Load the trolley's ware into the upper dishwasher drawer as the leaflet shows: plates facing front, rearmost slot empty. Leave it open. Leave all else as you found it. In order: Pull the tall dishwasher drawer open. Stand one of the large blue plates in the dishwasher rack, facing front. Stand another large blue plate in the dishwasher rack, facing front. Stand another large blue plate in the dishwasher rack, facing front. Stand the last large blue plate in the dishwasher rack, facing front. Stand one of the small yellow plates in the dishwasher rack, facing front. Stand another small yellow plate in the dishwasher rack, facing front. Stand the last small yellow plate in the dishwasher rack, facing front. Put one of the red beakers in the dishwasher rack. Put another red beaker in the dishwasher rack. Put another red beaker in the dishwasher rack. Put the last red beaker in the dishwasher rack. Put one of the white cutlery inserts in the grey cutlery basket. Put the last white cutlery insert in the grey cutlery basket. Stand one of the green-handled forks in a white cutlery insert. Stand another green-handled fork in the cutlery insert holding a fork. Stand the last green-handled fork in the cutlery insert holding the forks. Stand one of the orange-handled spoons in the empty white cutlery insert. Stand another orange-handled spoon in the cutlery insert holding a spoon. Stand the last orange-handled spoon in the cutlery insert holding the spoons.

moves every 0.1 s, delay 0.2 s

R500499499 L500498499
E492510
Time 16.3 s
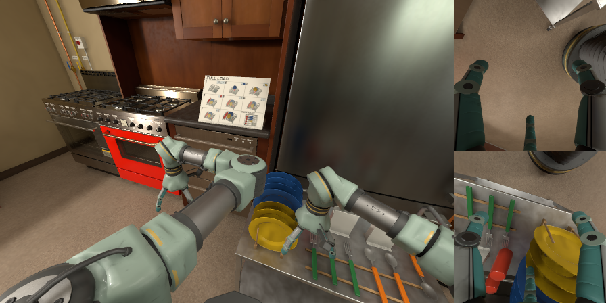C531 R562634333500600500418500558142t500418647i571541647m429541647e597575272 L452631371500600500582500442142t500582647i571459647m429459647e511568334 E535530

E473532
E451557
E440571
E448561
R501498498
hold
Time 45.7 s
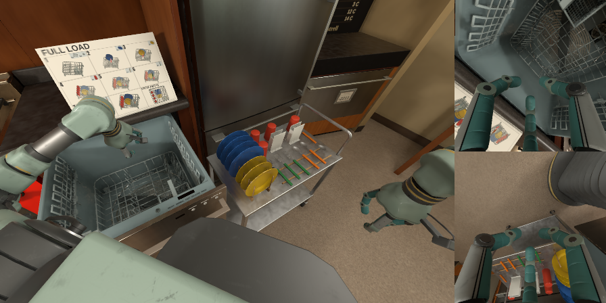C548 R600619294500600500406500534033t500475646i522512646m479512647e642561236 L406621366488591540528542414035t500526647i522487647m478487646e373583288 E520548

hold
hold
hold
hold
hold
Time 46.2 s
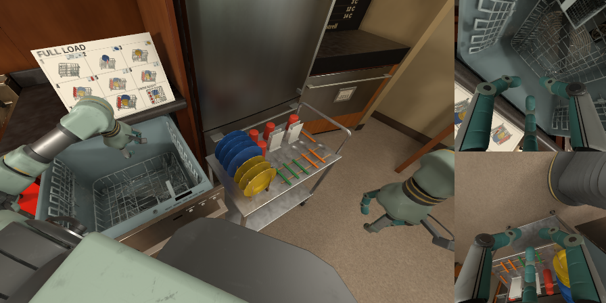C549 R599620293500600500406500534033t500475646i522512646m479512647e639561235 L405621365487591540527542413035t500526647i522487647m478487646e370583286 E520548

hold
hold
hold
L502498499
L516499500499499500500
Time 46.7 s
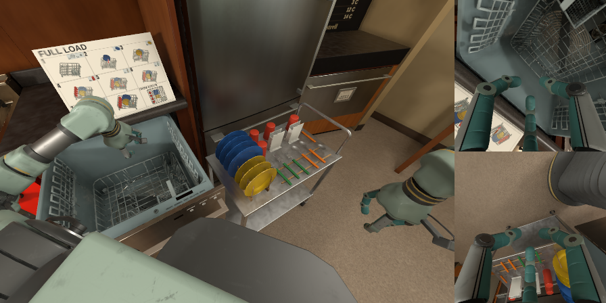C549 R599620293500600500406500534033t500475646i522512646m479512647e640561235 L405621365488591540527542413035t500526647i522487647m478487646e370583287 E520548

L532499502498498499500e513500526
L548499504498497499500e523508537
L557499505497497498500e534518543
L563499506497497498500e541519547
L564498506497497498500e545516547
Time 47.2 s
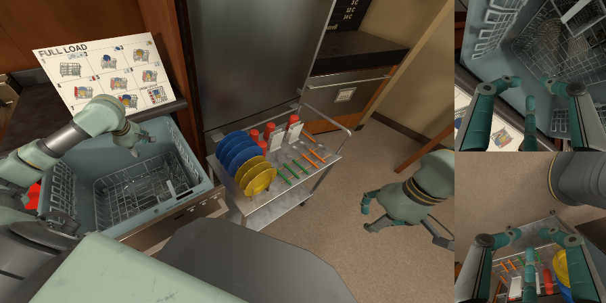C549 R599620293500600500406500534033t500475646i522512646m479512647e640561236 L414621366487592538530540413035t500526647i522487647m478487646e374583294 E520548

L563498506498497499500e547511546
L563498505497497499500e547506543
L563498505497497498500e548498542
L563498506497496498500e546487541
L563499506497496498500e545483538
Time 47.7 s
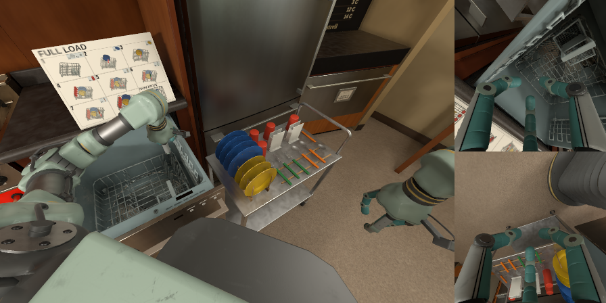C549 R599620293500600500406500534033t500475646i522512646m479512647e640561235 L442621369487593533534536413035t500526647i522487647m478487646e393589314 E520548

L562499505497496498500e548480536
L562499505497497498500
L562498505497497498500e555486528
L562499505497497498500e557488524
L562498505497497498500e559490520
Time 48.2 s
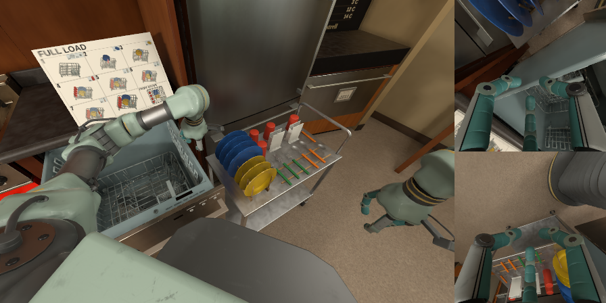C549 R599620293500600500406500534033t500475646i522512646m479512647e640561235 L470621371488595528541530414035t500526647i522487647m478487646e413582330 E520548

L562499505497497498500e561496514
L562499505497497498500e564499510
L561499506497496498500e565500505
L559499505497496498500
L550499504
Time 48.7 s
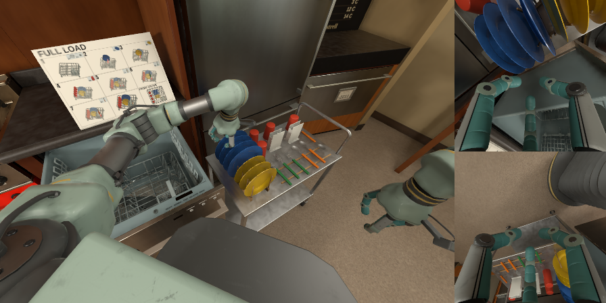C549 R599620293500600500406500534033t500475646i522512646m479512647e639561235 L498621374488597522545525414035t500526647i522487647m478487646e439577339 E520548

L538498503499498499500
L521499501
L508498500
hold
hold
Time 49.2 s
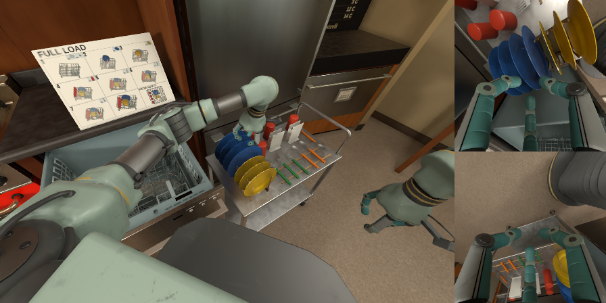C549 R599620293500600500406500534033t500475646i522512646m479512647e639561235 L519622376489598518550521416035t500526647i522487647m478487646e461576339 E520548

hold
L499499499
hold
hold
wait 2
L496499500
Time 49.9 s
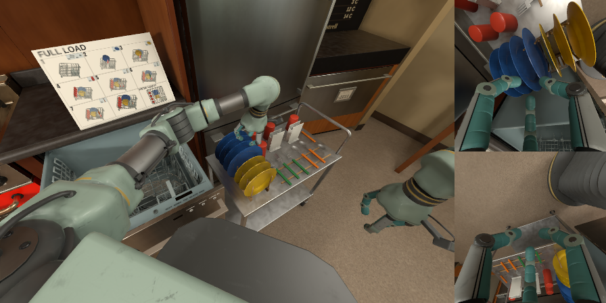C549 R599620293500600500406500534033t500475646i522512646m479512647e639561235 L520622376489598518550521416035t500526647i522487647m478487646e462576339 E520548

hold
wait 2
L499500499
L499511499
L499523498t500496500i497502500m503501500
L499531498t500495500i496502500m504502500
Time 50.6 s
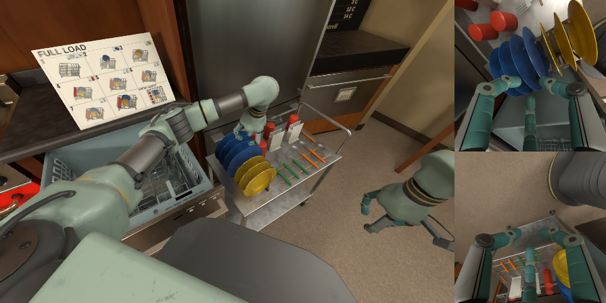C549 R599620293500600500406500534033t500475646i522512646m479512647e639561235 L519622377489598518550521416035t500526647i522487647m478487646e461576339 E520548

L499530499500499499500t500495500i496503500
L499525499t500496500i496502500m504502500
L499520499t500497499i497502499m503502499e505517493
L500512497t500493497i491505496m508505496
L500506496t500495500i496502500m503502500
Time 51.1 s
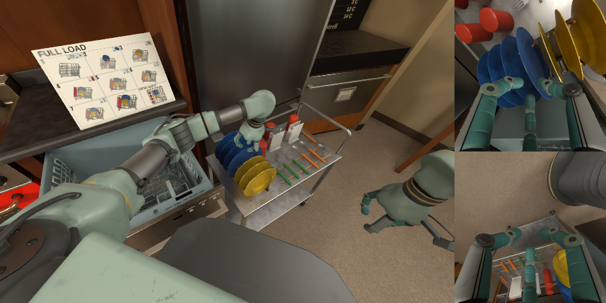C549 R599620293500600500406500534033t500475646i522512646m479512647e639561235 L519634376489598518550521416026t500520647i518490647m482489646e462584336 E520548

L500500496t500497501
Li499500502m500500502
Li501500500m499499500
Lt500495498i494504497m506503498
Lt500497500i498502500m502501500
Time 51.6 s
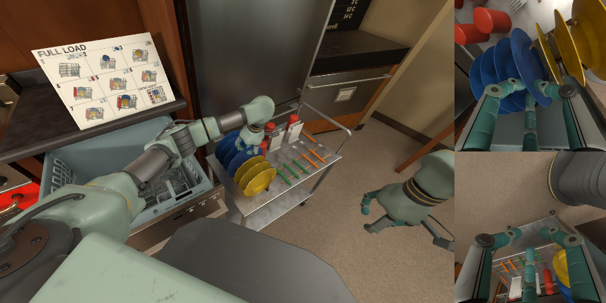C549 R599620293500600500406500534033t500475646i522512646m479512647e639561235 L520638376490598518551521416015t500515646i513492646m486492646e462587335 E520548

Lt500496500i498501501m502501501
Lt500502501i503498502m502501502
Lm503502501
L499499499m504503500
Li501500500m505503500
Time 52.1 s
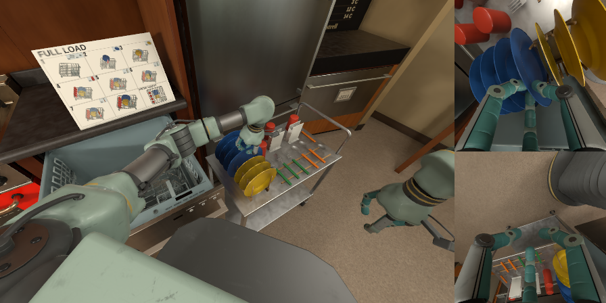C549 R599620293500600500406500534033t500475646i522512646m479512647e639561235 L520638376490598518551521416009t500512647i511493647m489493647e462587335 E520548

Lm505503500
Lt500499499i498501499m502501499
Lt500493497i492505496m507504495
Lt500489495i486508492m512507491
Lt500487494i485509491m514509490
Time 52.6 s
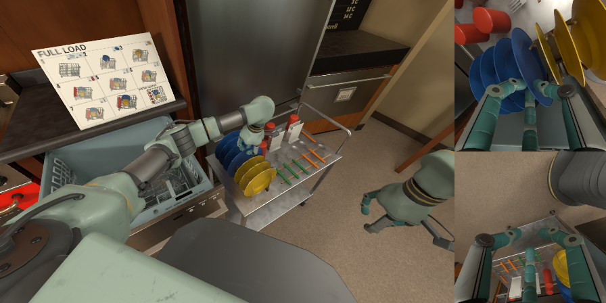C549 R599620293500600500406500534033t500475646i522512646m479512647e639561235 L520638376490598518551521416008t500514647i513493647m494496647e462587335 E520548

L499496499
L499487499
L499476499
L498464500m512510491
L498454499
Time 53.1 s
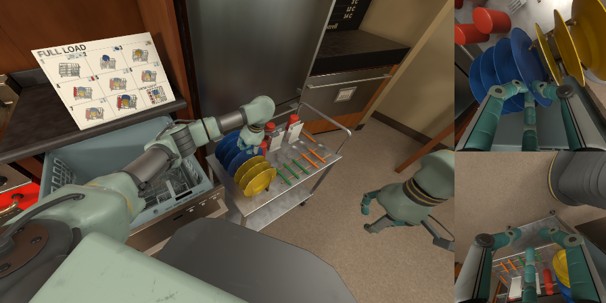C549 R599620293500600500406500534033t500475646i522512646m479512647e639561235 L520637375490598518550521416001t500511646i507496644m496496645e462587335 E520548

L499445499
L499440499
L499446499e502454510
L498457499e499459507
L498474499e501473504
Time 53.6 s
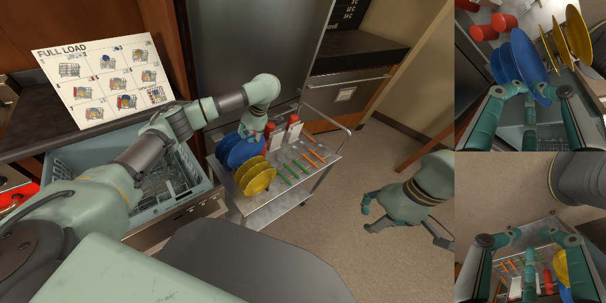C549 R599620293500600500406500534033t500475646i522512646m479512647e639561235 L520617375490598518550521416001t500511646i507496644m496497645e461573340 E520548

hold
hold
hold
hold
L489486493t500488494
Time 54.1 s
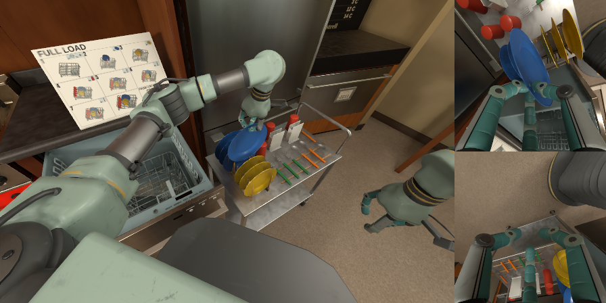C549 R599620293500600500406500534033t500475646i522512646m479512647e639561235 L520606376490598518551521416001t500511646i507496644m495497645e460561342 E520548

L478473487500501500500e477473504
Re499500503 L466459482e463455504
L460456479e459448501
L454457481e454449496
L449461484e450458492
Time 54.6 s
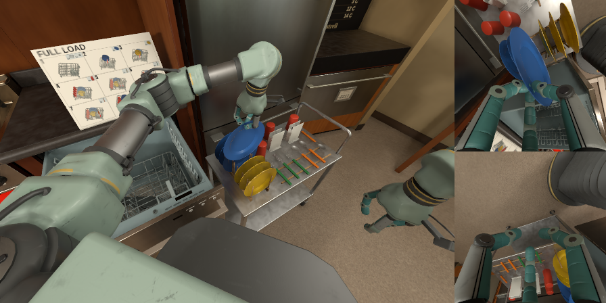C549 R599620293500600500406500534033t500475646i522512646m479512647e639561235 L514599372490598518550521416001t500511646i507496644m496496645e452553342 E520548

L443470490500500500500
L439478495500500501500
L435487501501500501500t500488493m511509492
L434492504501500501500e447506485
L434496506502500501500
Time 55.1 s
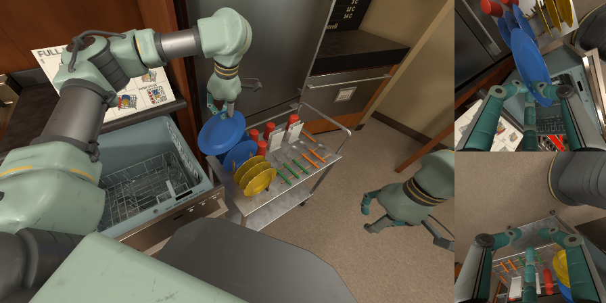C549 R599620293500600500406500534033t500475646i522512646m479512647e639561235 L491584366490598519550521416001t500511646i507496644m495496645e429536339 E520548

L435497506
L435497507502500502500
L435497507
L436499507502500502500
L436503507e463518476
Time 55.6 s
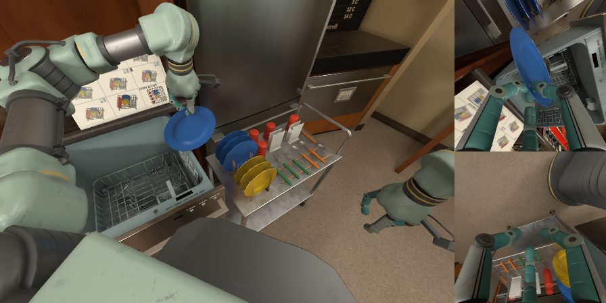C549 R599620293500600500406500534033t500475646i522512646m479512647e640561235 L462582369489597521549524416001t500511646i507496644m495496645e405539330 E520548

L437507507
L437511508501500501500
L438515508
L439518508
L441522508
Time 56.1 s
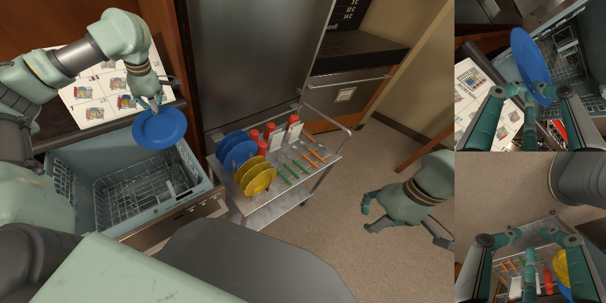C549 R599620293500600500406500534033t500475646i522512646m479512647e640561235 L434585373487597523549526417001t500511646i507496644m495496645e387546318 E520548

L442524509
L442525509
L442525509
L443525508
L444526508
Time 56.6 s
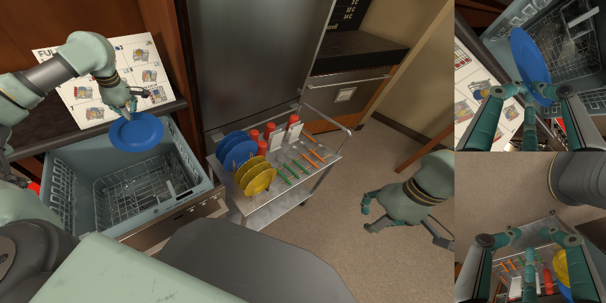C549 R599620293500600500406500534033t500475646i522512646m479512647e640561235 L407595378487596523549527417001t500511646i507496644m495496645e376552307 E520548

L447531508
L451536507
L460541506
L470544504
L481547502
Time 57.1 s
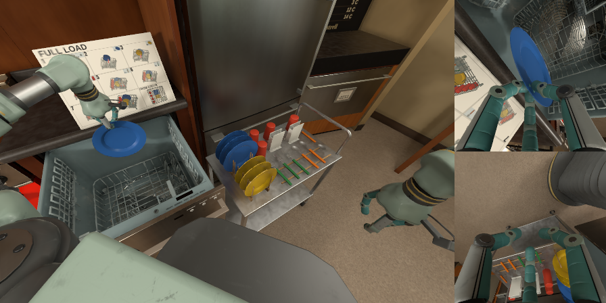C549 R599620293500600500406500534033t500475646i522512646m479512647e640561235 L382610382487596523549526417001t500511646i507496644m495496645e372555300 E520548

L489549500
L495551499t500487493m510509493
L499551499
L501552499
L501551498
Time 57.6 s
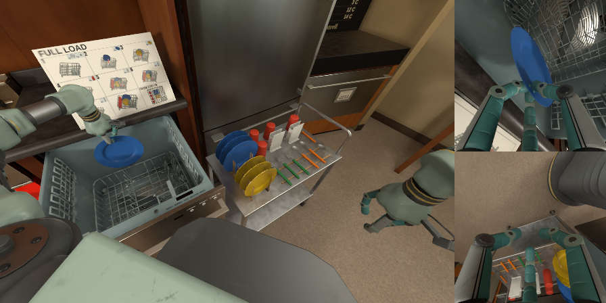C549 R599620293500600500406500534033t500475646i522512646m479512647e640561235 L373632384487596523549527417001t500511646i507496644m495496646e373560301 E520548

L500551499500500500500
L499551500499500499500
L498549502497500498500
L498545503495500497500
L499534503
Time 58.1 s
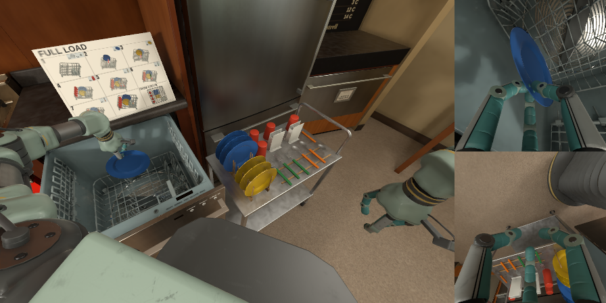C549 R599620293500600500406500534033t500475646i522512646m479512647e640561235 L373656384487597523549526417001t500511646i507496644m495496646e378570306 E520548

L500523501498500499500
L500514499499500500500
L500510498
L500506498500500500500
hold
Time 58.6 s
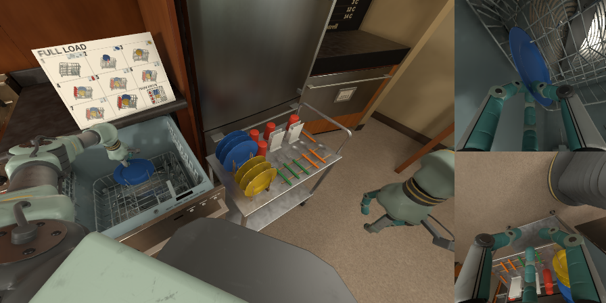C549 R599620293500600500406500534033t500475646i522512646m479512647e640561235 L372672385490598518549520415001t500511646i507496644m495496646e388581312 E520548

hold
hold
L500498499
hold
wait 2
Lt500489494i490506494m508508494
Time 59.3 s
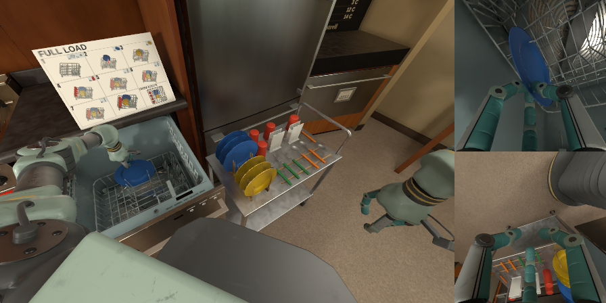C549 R599620293500600500406500534033t500475646i522512646m479512647e640561235 L371674385490598517549520415001t500511645i507495644m495496646e389583313 E520548

Lt500495498i496503498m504504498
Lt500501500i501500500m499500500
Lt500502500i502499500m498499500
Lt500503500i503499500m497499500
Lt500503500i503498500m496498500
Lt500507500i506497501m489495500
Lt500505500i506497501
hold
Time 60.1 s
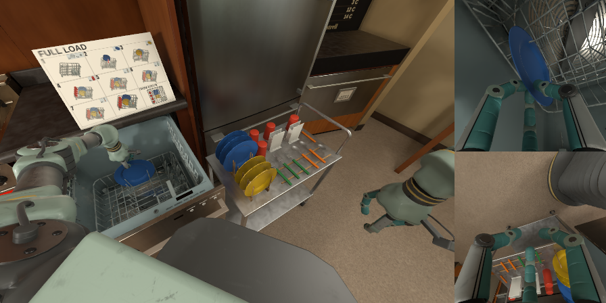C549 R599620293500600500406500534033t500475646i522512646m479512647e640561235 L371674385490598517549520415009t500515646i510493645m492494646e389583313 E520548

Li503498501
Lt500501501i502499501m499500501
L501488499
L502474499
L501458498i501500500
L501449497
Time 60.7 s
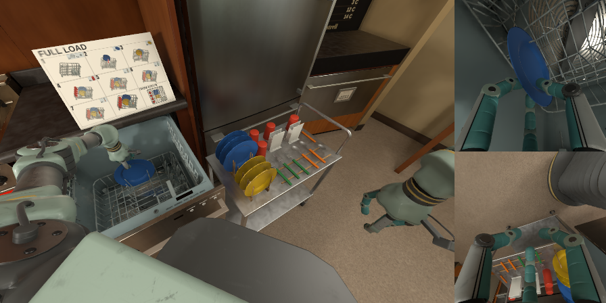C549 R599620293500600500406500534033t500475646i522512646m479512647e640561235 L372673385490598517549520415023t500520647i516490646m483490647e389583313 E520548

L501442496
L503437496
L506436495
L512436496t500502500i502499501m498499500
L523443497t500506500i505497501m495497500
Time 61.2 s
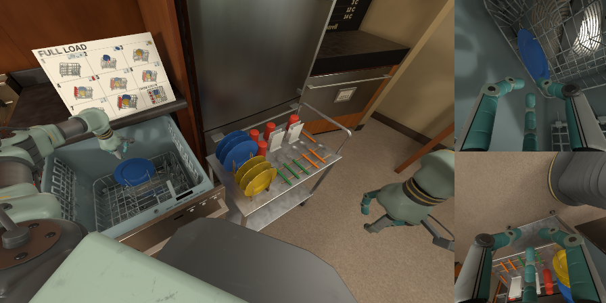C549 R599620293500600500406500534033t500475646i522512646m479512647e640561235 L372652385490598518549520415024t500520647i517490646m483490647e379570307 E520548

L536450498i505497500
L549464499
L557475500
L562485502
L564490502
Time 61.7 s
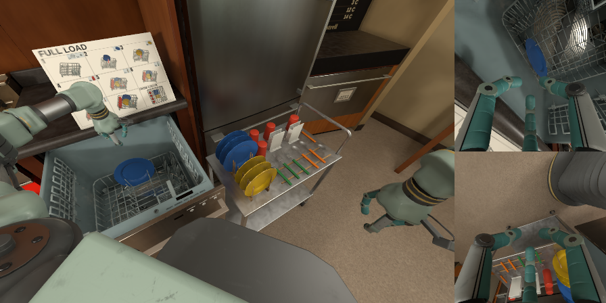C549 R599620293500600500406500534033t500475646i522512646m479512647e640561235 L384628384490598518549520415034t500526647i521488647m478488647e375561304 E520548

L564492502e521501525
L564492501
L564492501
L564492501
L564492502
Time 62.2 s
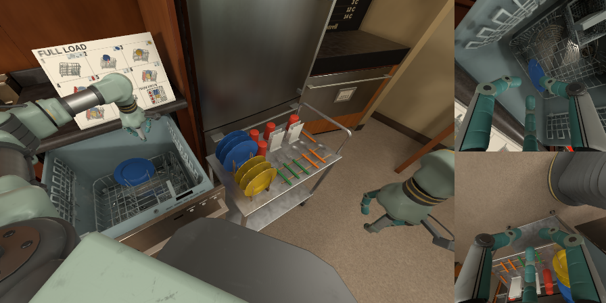C549 R599620293500600500406500534033t500475646i522512646m479512647e640561235 L411623385490598518549520415036t500526647i522487646m478487647e382561313 E520548

L564493502
L564494501
L564495500
L563495500
L563496500
